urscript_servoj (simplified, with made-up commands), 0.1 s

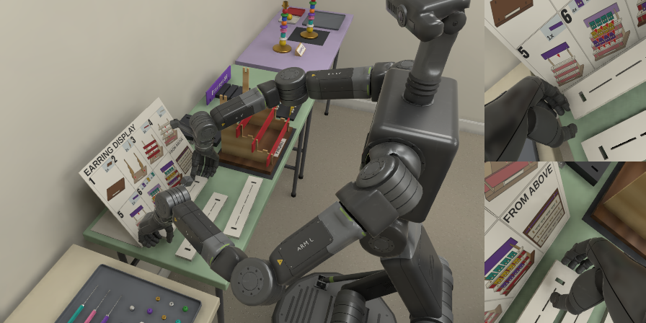R joints 77 1 -97 46 -105 77 -42, 588 -6 68, 9 49 -87, 6 -87 -48, 50, tips 16 17 125, 21 81 126, 4 82 126, -13 80 122, -28 79 110. L joints 43 36 -45 80 40 -69 31, 561 261 56, -16 -5 -99, -99 -2 16, 22, tips 15 -29 125, 20 -66 126, 4 -65 125, -12 -66 121, -28 -68 109. Torso joints 363. Base. Camera 78 832 977, 28 -70 -66, -93 -38 0
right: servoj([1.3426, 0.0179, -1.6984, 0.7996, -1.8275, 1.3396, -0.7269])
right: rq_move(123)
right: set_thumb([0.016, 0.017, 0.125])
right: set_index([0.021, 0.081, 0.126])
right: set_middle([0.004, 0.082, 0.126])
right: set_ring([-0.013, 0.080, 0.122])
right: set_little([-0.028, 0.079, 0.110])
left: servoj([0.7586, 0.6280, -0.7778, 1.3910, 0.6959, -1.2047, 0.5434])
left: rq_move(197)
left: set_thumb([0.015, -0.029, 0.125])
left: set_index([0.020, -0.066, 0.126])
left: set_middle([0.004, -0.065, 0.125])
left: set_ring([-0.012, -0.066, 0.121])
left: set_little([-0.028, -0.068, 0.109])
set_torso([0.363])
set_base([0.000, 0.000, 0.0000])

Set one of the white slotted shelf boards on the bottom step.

right: servoj([1.4254, 0.1283, -1.6734, 1.0325, -1.7984, 1.4188, -0.6360])
right: rq_move(165)
right: set_index([0.020, 0.072, 0.126])
right: set_middle([0.004, 0.073, 0.125])
right: set_ring([-0.013, 0.076, 0.121])
left: servoj([0.7916, 0.6554, -0.7566, 1.5459, 0.7237, -1.3429, 0.6037])
left: rq_move(198)
left: set_thumb([0.015, -0.028, 0.125])
left: set_index([0.022, -0.065, 0.125])
